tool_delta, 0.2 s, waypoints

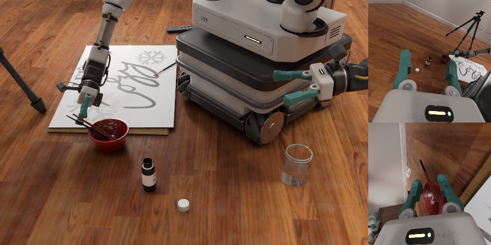R -317 716 1019, -9 36 -93, -42 83 36, 32. L 205 445 737, -99 13 -7, -8 -8 99, 72. Camera 798, -1 59 81, 100 1 0

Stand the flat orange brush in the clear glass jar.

R500500500500500500468 L500500500500500500500
